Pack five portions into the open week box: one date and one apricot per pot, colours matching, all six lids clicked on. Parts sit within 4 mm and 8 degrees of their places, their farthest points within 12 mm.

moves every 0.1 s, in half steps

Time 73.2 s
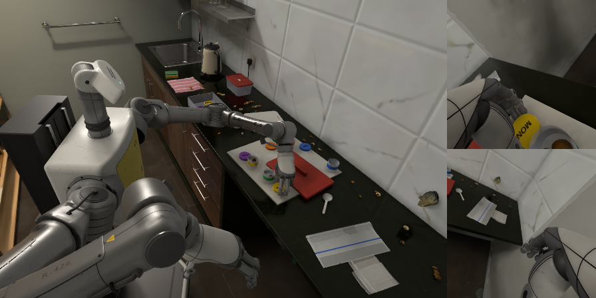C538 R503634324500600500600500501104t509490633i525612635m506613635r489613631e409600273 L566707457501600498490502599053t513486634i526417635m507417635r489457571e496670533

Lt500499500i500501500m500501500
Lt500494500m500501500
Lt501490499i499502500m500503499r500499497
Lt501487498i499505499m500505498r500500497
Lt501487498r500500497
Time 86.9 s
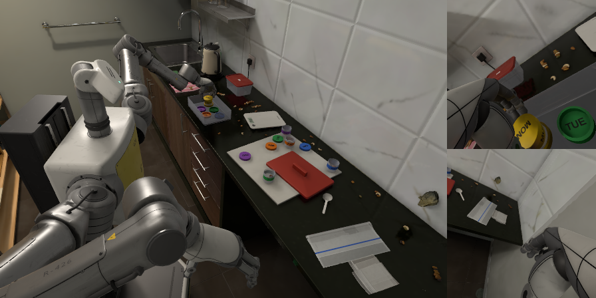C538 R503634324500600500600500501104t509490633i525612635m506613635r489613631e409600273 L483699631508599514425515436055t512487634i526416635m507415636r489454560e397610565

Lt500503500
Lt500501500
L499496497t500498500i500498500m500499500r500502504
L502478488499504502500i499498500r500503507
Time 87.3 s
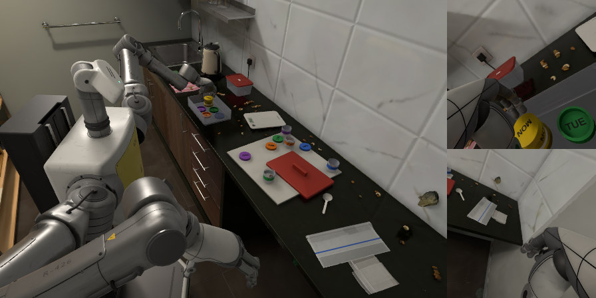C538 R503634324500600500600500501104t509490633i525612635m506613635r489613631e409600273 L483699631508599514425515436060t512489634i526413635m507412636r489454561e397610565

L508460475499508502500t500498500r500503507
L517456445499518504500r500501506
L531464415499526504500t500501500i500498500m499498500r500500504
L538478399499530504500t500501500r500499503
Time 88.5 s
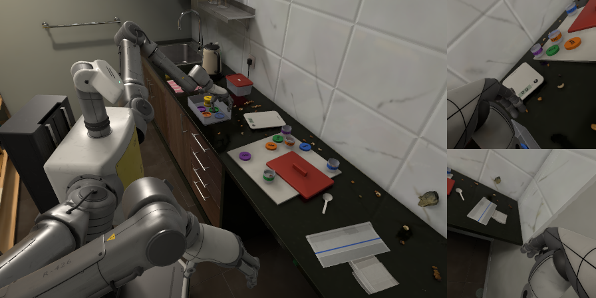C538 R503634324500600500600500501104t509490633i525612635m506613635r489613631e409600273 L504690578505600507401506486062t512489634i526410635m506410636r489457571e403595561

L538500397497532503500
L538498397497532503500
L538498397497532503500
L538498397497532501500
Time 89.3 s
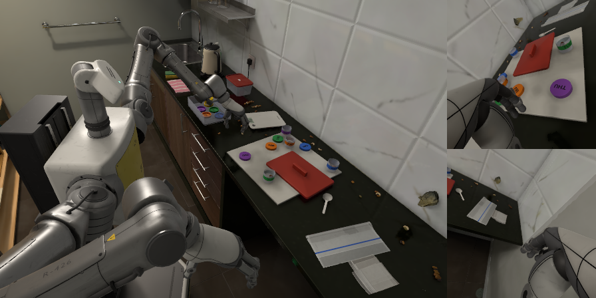C538 R503634324500600500600500501104t509490633i525612635m506613635r489613631e409600273 L521690536503600502405502530062t512489634i526410635m506410636r489457571e420602567

L538498397496532501500
L540502397496532501500
L539506401497530501500
L529516421497524501500e567564506
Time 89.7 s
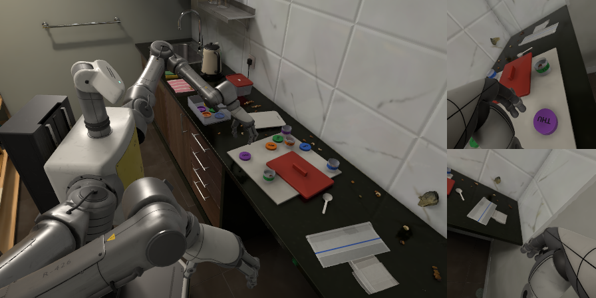C538 R503634324500600500600500501104t509490633i525612635m506613635r489613631e409600273 L530691515502600499414502551062t512489634i526410635m506410636r489457571e434618571

L519522445498514499500
L509514471499506497500
hold
L496500501
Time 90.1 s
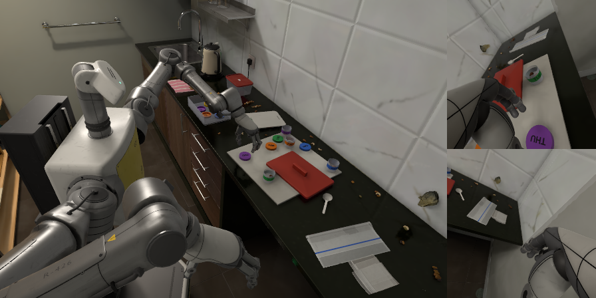C538 R503634324500600500600500501104t509490633i525612635m506613635r489613631e409601273 L533694507502600499418503557062t512489634i526410635m506410636r489457571e440624571

hold
L497502501
L497518501
L497538503
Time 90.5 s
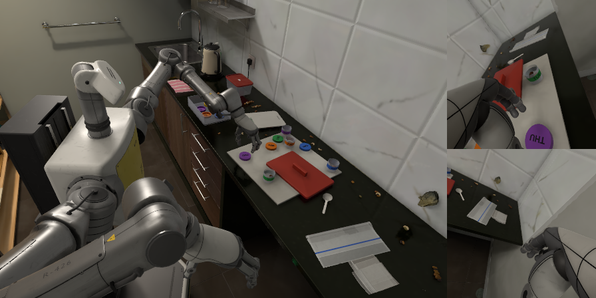C538 R503634324500600500600500501104t509490633i525612635m506613635r489613631e409601273 L533696507502600498417503556062t512489634i526410635m506410636r489457571e440625571

L497550503
L497552503500500500500
L497540501
L498526499t500499500i500501500m500502500
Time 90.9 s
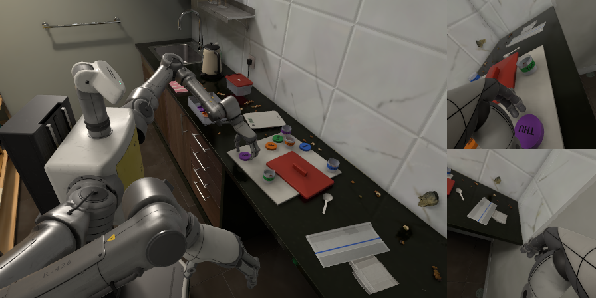C538 R503634324500600500600500501104t509490633i525612635m506613635r489613631e409601273 L532706508502600498417503556062t512489634i526410635m506410636r489457571e442631572

L498514499t501495500i500505500m500505500
Lm500505500
Lt501492500i500505500m500505500
Lt502490500i500505500m500506500
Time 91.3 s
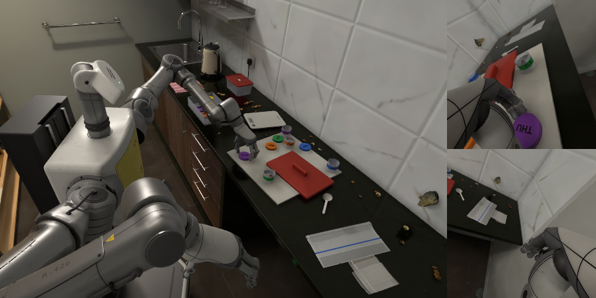C538 R503634324500600500600500501104t509490633i525612635m506613635r489613631e409601273 L532707508502600499417502556056t512488634i526415635m506415636r489457571e442632572

Li500505500m500506500
L500504500t500499500i500501500m500501500
Lt500494500i500501500m500502499r500500499
Lt501490499i499503499m500503498r500500497
Lt501487498i499505499m500505498
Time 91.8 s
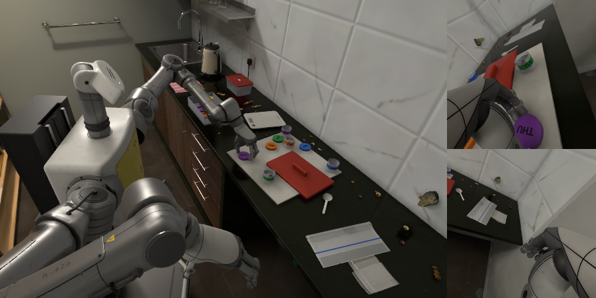C538 R503634324500600500600500501104t509490633i525612635m506613635r489613631e409601273 L532707508501600499417502556052t512487634i526419635m506419635r489457570e442632572

Lt501487498m500503499r500500497
Lt501486499i500505500m500504500r500500497
Lt501486499r500500497
Lt501486499m500505499r500500497
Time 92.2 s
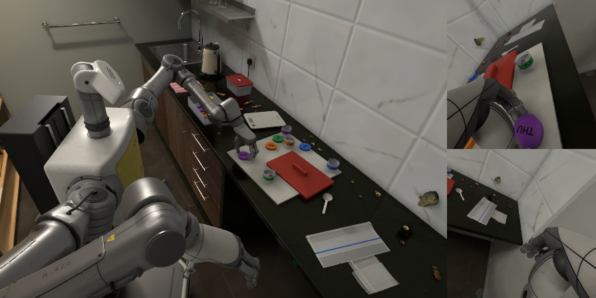C538 R503634324500600500600500501104t509490633i525612635m506613635r489613631e409601273 L532707508501600499417502556050t513486634i526420635m506420635r489457566e442632572

L500490500498500499500t501485499i500506499m500505499r500499497
L502464501500500500500t501485499r500499497
L515436511501498503500t501486499m500506499r500499497
L538422533505496506500t501487499i499507499r500499498
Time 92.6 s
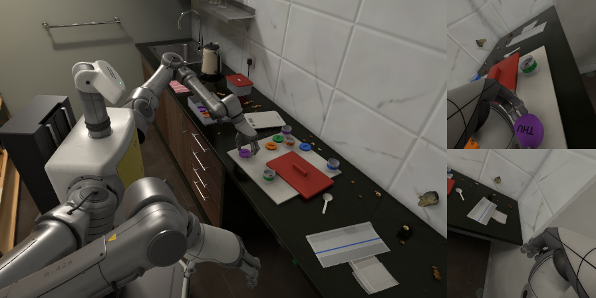C538 R503634324500600500600500501104t509490633i525612635m506613635r489613631e409601273 L534701509500600499417501556049t513485634i526419636m506420636r489455562e442628571

L562430551504496508500t501487498
L579450562504498508500t501486498r500498499
L587472571504498508500t501486498
L590486574506496508500t501487499
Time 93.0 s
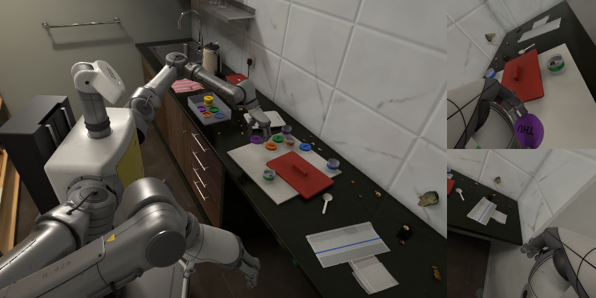C538 R503634324500600500600500501104t509490633i525612635m506613635r489613631e409601273 L548691521495600502416495554049t513485634i526419636m506420636r489453560e450629569

L592492575508496509500t501487499
L592496575508496507500t501487499
L593498577506496506500t501486498
L593498577506496506500t501486498
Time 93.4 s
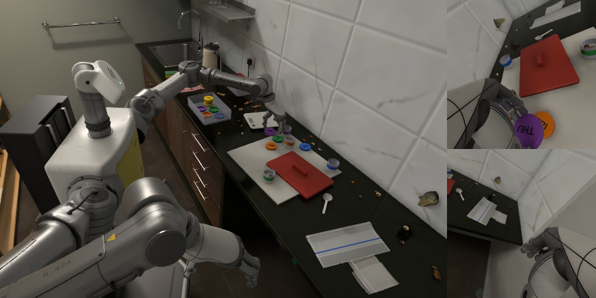C538 R503634324500600500600500501104t509490633i525612635m506613635r489613631e409601273 L567690537488599505415488552049t513485634i526419636m506420636r489453560e467636563

L592500575508496507500t501486498
L592502575510496507500t500487499e613510420
L583506570509496505500t500487499
L565510554508496502500t500487499
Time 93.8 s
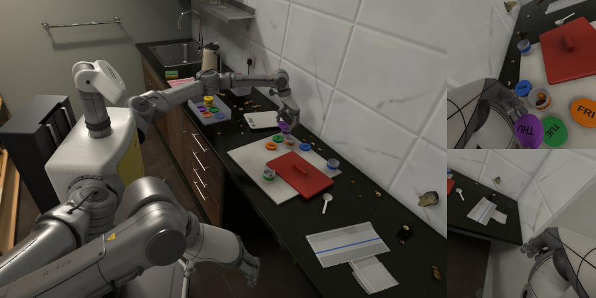C538 R503634324500600500600500501104t509490633i525612635m506613635r489613631e409600273 L585690553482598507415481550049t513485634i526419636m506420636r489453560e489638548

L539512535t501486498
L516506517t501486498
L502500507t501486498
Lt500487499
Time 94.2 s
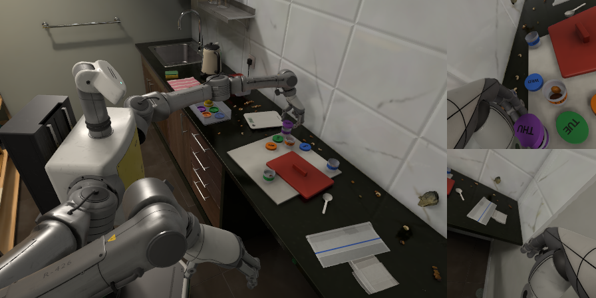C538 R503634324500600500600500501104t509490633i525612635m506613635r489613631e408600273 L591692557482598509415480548049t513485634i526419636m506420636r489453560e498638539

Lt500487499
L498502499t500487499
L500502500499500497500t500486498
L501504503497500495500t500486498
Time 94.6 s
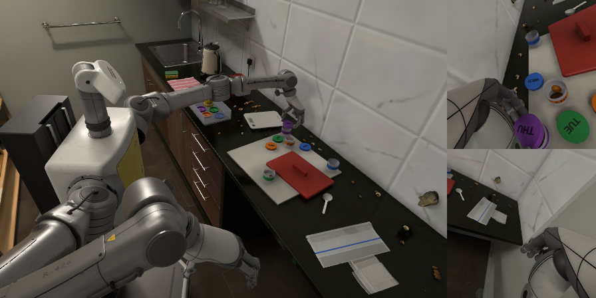C538 R503634324500600500600500501104t509490633i525612635m506613635r489613631e408600273 L591692557483598509415480548049t513485634i526419636m506420636r489453560e498639539

L499508502t500486498
L498512499t500487498
L497512497t500487499
L494510498t500487499
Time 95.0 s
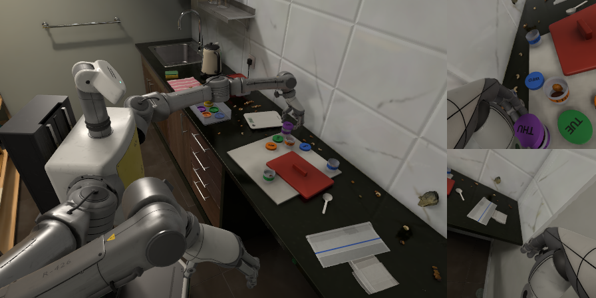C538 R503634324500600500600500501104t509490633i525612635m506613635r489613631e408600273 L592695558484598508414482548049t513485634i526419636m506420636r489453560e497640539

L491506501t500487499
L490504505497498497500t500486498
L490502505494498492500t500486498
L488500505492500485500t500486498
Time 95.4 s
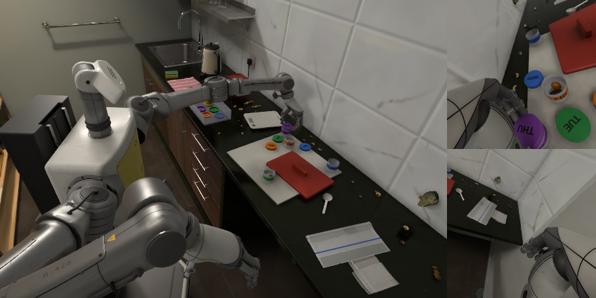C538 R503634324500600500600500501104t509490633i525612635m506613635r489613631e408600273 L591696558486599507414485548049t513485634i526419636m506420636r489453560e494642543

L489500503491500482500t500487498
L489500503489500482500t500487499
L491504501489500482500t500487499
L492504504490500486500t500487499
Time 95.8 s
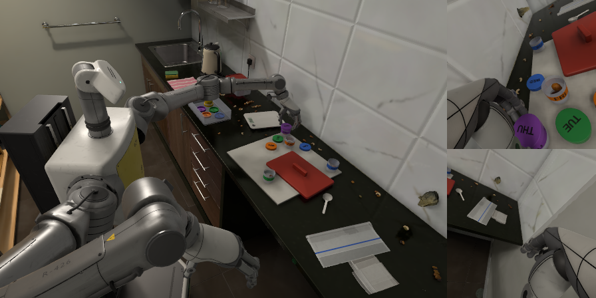C538 R503634324500600500600500501104t509490633i525612635m506613635r489613631e409600273 L589697559499600500413499549049t513485634i526419636m506420636r489453560e485645551

L496502501494500492500t500486498
Lt500486498
Lt500486498
Lt500487498
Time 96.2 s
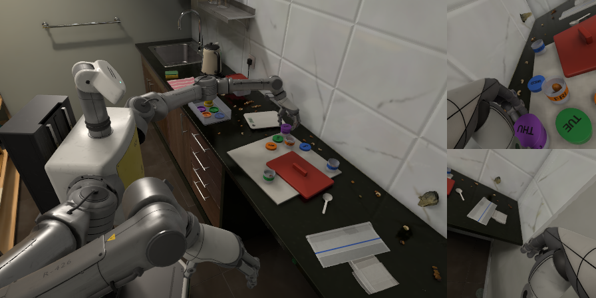C538 R503634324500600500600500501104t509490633i525612635m506613635r489613631e409600273 L589698559502600498413503549049t513485634i526419636m506420636r489453560e483646552

L498498499t500487499
Lt500485498i499508499m500507498
L498500499t501477497i498512498m500510497
L498502499t501480497i498510498m500509497
Lt500493499i500504499m500503499
Lt500501500i500499500m500499500
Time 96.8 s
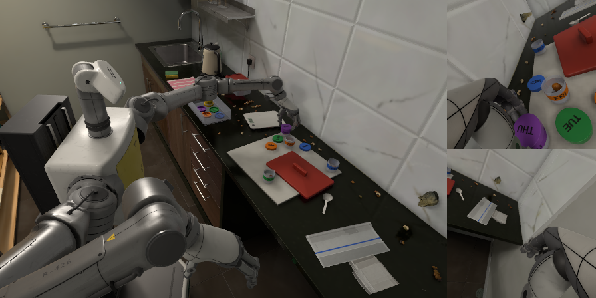C538 R503634324500600500600500501104t509490633i525612635m506613635r489613631e409600273 L589698559502600498413503549050t513485634i526419635m507420635r489453560e484646552

Lt500501500
Lt500501500i500499500m500499500
Li500499500m500499500
Lt500502500i500497500m500497500
Lt500503500
Lt500497500i500502500m500502500r500503511
Lt501494500i500505500m500504500
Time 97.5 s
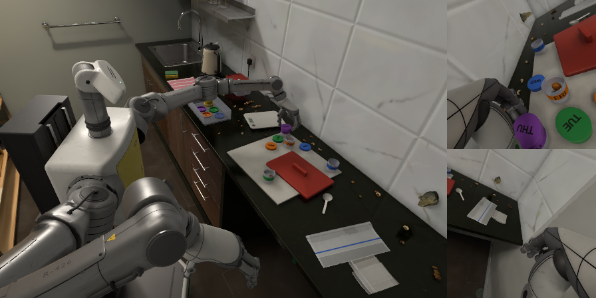C538 R503634324500600500600500501104t509490633i525612635m506613635r489613631e409600273 L590698559502600498413503549056t512488634i526416636m507417635r489454563e484646552

hold
L496498499i499502500
Lt501488499i499505499m500505498r500500499
Lt501479497i499510498m500509497r500500497
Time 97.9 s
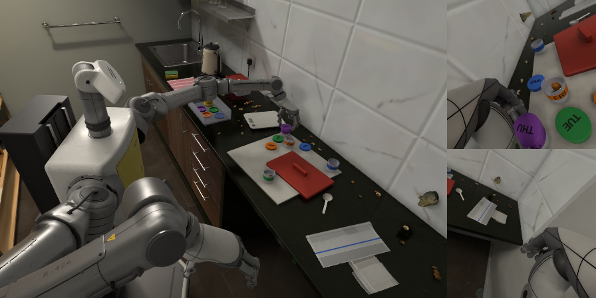C538 R503634324500600500600500501104t509490633i525612635m506613635r489613631e409600273 L589698559502600498413503549050t513485634i526418636m507420635r489456571e483646552

Lt502476496i499512498m500511497
L499502497t501476496r500500497
L499508497t502475496i498513498m500511497r500500497
L498514499t501476496r500500497
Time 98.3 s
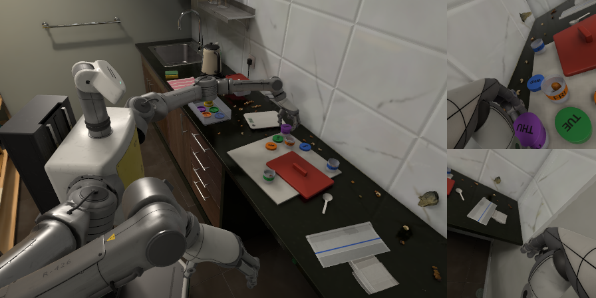C538 R503634324500600500600500501104t509490633i525612635m506613635r489613631e409600273 L589699559502600498413503549048t513484634i526419635m507421635r489456567e484646552

L498518499t501475496r500500497
Lt501475495r500499497
L497516501t501475496r500499497
Lt501475496i499512498r500499497
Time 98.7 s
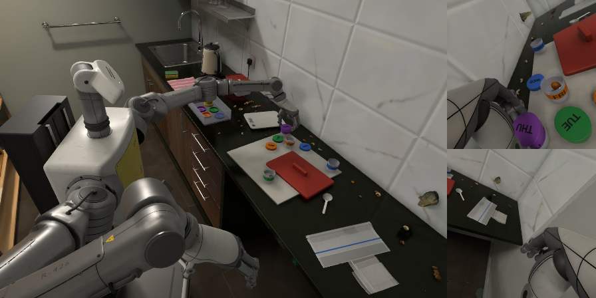C538 R503634324500600500600500501104t509490633i525612635m506613635r489613631e409600273 L589699559503600498413503548048t513484634i526420635m507421635r489455563e484647552

Lt501475496r500499498
L498512499t501477496m500510498r500499498
L498490499t501479496i499510498m500508498r500499499
L493462502t501481497i499509498r500499499e498478506
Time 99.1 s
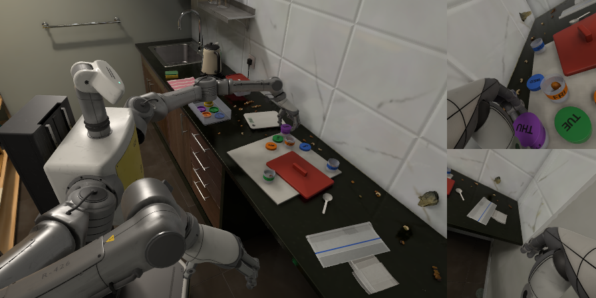C538 R503634324500600500600500501104t509490633i525612635m506613635r489613631e409600273 L589699559502600498413503549048t513484634i526419635m507421635r489454560e484647552

L477432512499494502500t500482497m499507498e475462521
L453414523501488503500t500483498e452450540
L426426536501486504500t500484498i499509499m500507499
L409450545499486504500t500484498i499508499
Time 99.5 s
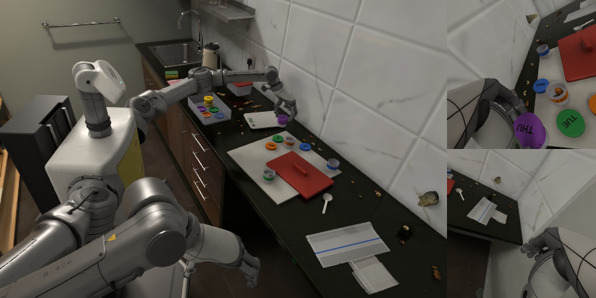C538 R503634324500600500600500501104t509490633i525612635m506613635r489613631e408600273 L581685563500600499410501543048t513484634i526419635m506421635r489453560e474638559

L402474551499486504500t500484498m500506499
L400488553501486504500t500485498
L398496552500486506500t500485498
L396496551498486506500t500485498
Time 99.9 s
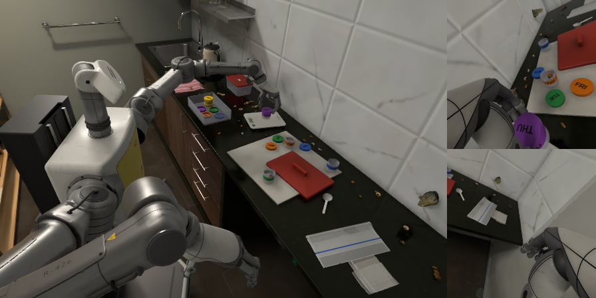C538 R503634324500600500600500501104t509490633i525612635m506613635r489613631e409600273 L561682573498600499406498533048t513484634i526419635m507421636r489453560e453630569

L396498551498486506500t500485498
L398498552501486504500t500485498
L400498551501484504500t500485498
L399498550500484506500t500485498
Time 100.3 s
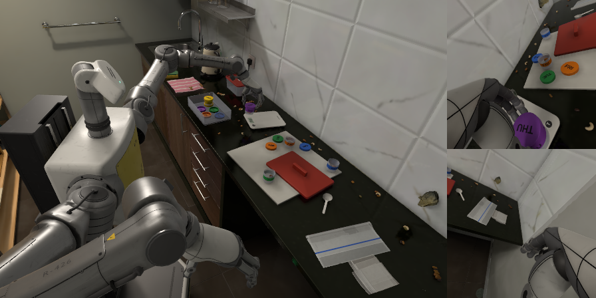C538 R503634324500600500600500501104t509490633i525612635m506613635r489613631e409600273 L540682584495600499403496523048t513484634i526419635m507421636r489453560e435619571

L399496550500486506500t500485498
L398496552503486505500t500485498
L398498552503486505500t500486498
L399498550501486504500t500486498
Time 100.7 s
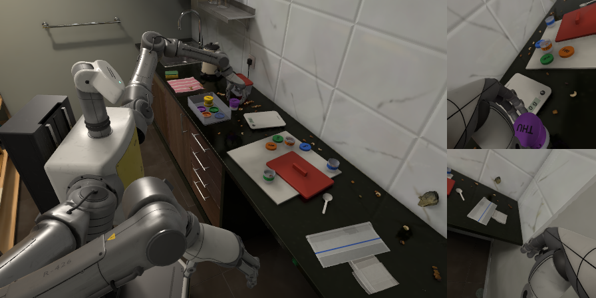C538 R503634324500600500600500501104t509490633i525612635m506613635r489613631e409600273 L519682594492600499401492512048t513484634i526419635m507421636r489453560e422604567

L400498551501486504500t500485498e456456480
L400498553502486507500t500485498
L398498552502486507500t500486498
L398498552502486507500t500486498
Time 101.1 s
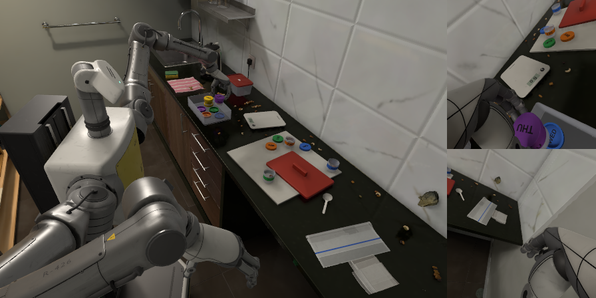C538 R503634324500600500600500501104t509490633i525612635m506613635r489613631e409600273 L498682605489599499401489502048t513484634i526419635m507421636r489453560e413595563

L400498551503486505500t500486498
L403500549503486505500t500486498
L418506542503488505500t500485498
L439510529501490504500t500485498
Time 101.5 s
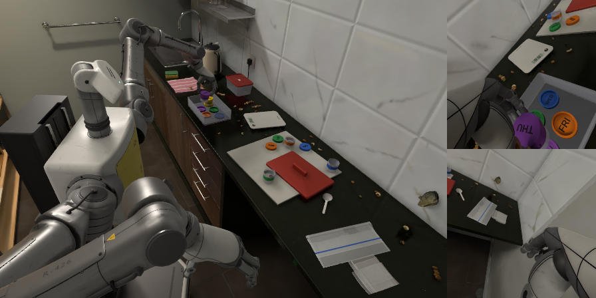C538 R503634324500600500600500501104t509490633i525612635m506613635r489613631e409600273 L479683615486599499401486492048t513484634i526419635m507421636r489453560e407591560

L468506515t500486498
L488500505t500486498
Lt500486498
Lt500486498
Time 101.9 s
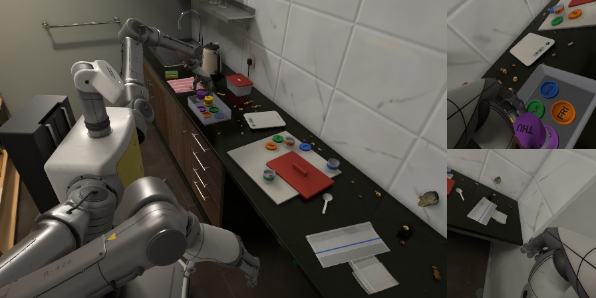C538 R503634324500600500600500501104t509490633i525612635m506613635r489613631e409600273 L475684617485599499402485490048t513484634i526419635m507421636r489453560e407591559

L499500497t500486498i498508499
L498516499501500496500t500486498
L500536500502500492500t500486498e496520511
L500548500t500486498
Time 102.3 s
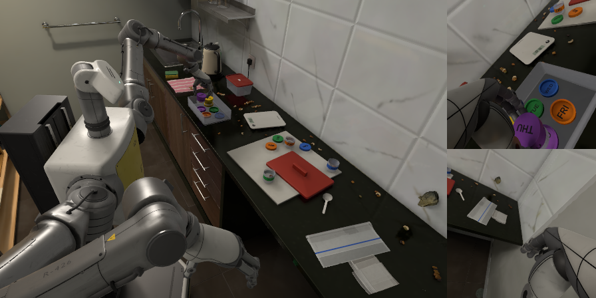C538 R503634324500600500600500501104t509490633i525612635m506613635r489613631e409600273 L475689617488599500401488490048t513484634i526419636m506421636r489453560e406593560

L500548500t500486498
L498540499t499486498
L499530497t499486498
L499518497501500498500t499486498
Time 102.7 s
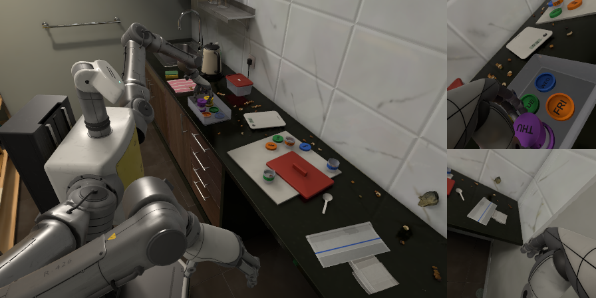C538 R503634324500600500600500501104t509490633i525612635m506613635r489613631e409600273 L475697617488599500401488490048t513484634i526419636m506421636r489453560e408597563

L499510497t499486498
L501504498t499486498
L503502499t499486498
L496502499501500490500t499486498
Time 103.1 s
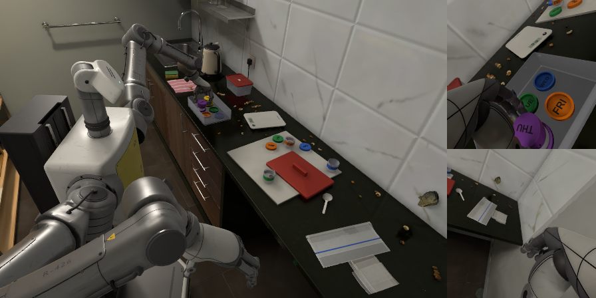C538 R503634324500600500600500501104t509490633i525612635m506613635r489613631e409600273 L476699617489599500401489490049t513485634i526419636m506421636r489453560e409598563

L488502498502500480500t499486498e466512500
L488502498502500482500t499485498
Lt499485498
Lt499485498
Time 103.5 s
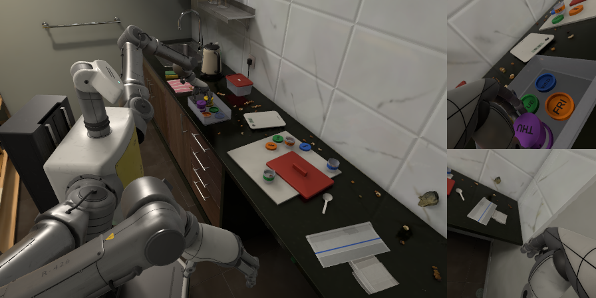C538 R502634324500600500600500501104t509490633i525612635m506613635r489613631e409600273 L474700617499600501400499490048t513485634i526419636m506421636r489453560e404599563

Lt499485498
Lt499488499i500506499m500504499
Lt500495500i500502500m500502500
Lt500501500i500499500m500499500
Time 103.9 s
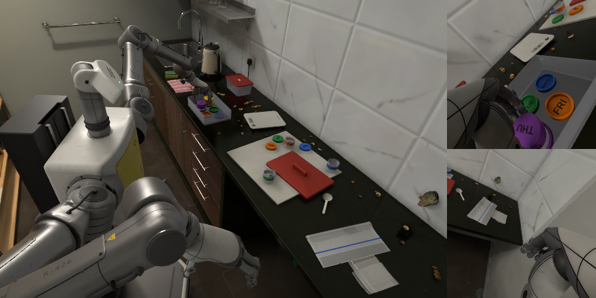C538 R503634324500600500600500501104t509490633i525612635m506613635r489613631e409600273 L475700617499600501401499490050t513486634i526419636m506421636r489453560e404599563

hold
Li500499500m500499500
Lt500501500i500499500m500499500
Lt500502500i500497500m500497500
Lt499504500i500494500m500494500r500501503
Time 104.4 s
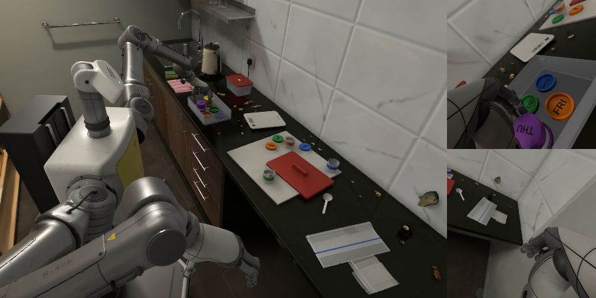C538 R503634324500600500600500501104t509490633i525612635m506613635r489613631e409600273 L475700617499600501401499490055t512488634i526416636m506418636r489453560e404599563

Lt500503500m500493500r500502506
Lt500501500r500503507
L499494497t500499500r500502507
L502472494t500497500r500501505e485494493
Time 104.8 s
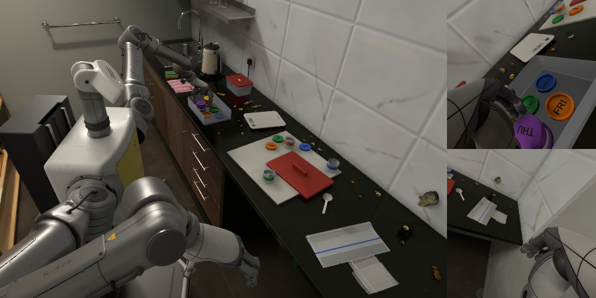C538 R503634324500600500600500501104t509490633i525612635m506613635r489613631e409600273 L475699617499600501401499490062t512490634i526412636m506412636r489457569e404599563

L509448490e472490489
L536440471t500497500r500500502e478486489
L566450449501500498500t500501500i500498500m500498500e502482492
L587472435t500501500
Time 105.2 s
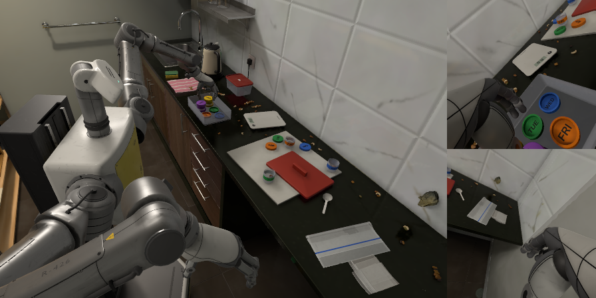C538 R502634324500600500600500501104t509490633i525612635m506613635r489613631e409600273 L484689610500600501401500490061t512488634i526411636m506411636r489457571e401596561

L593488428t500501500
L593496428
L593498428499500497500
L593498428
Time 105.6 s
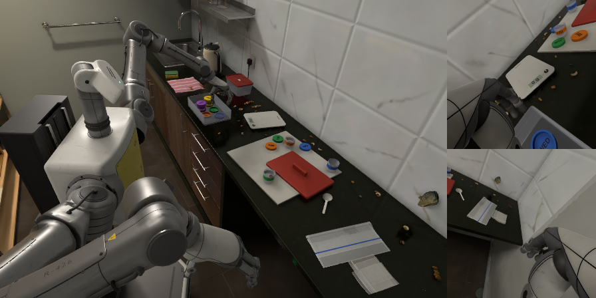C538 R503634324500600500600500501104t509490633i525612635m506613635r489613631e409600273 L504688596499600501400499490062t512488634i526410636m506410636r489457571e410594562

L593498428
L593498430
L595500431
L595498431499500496500
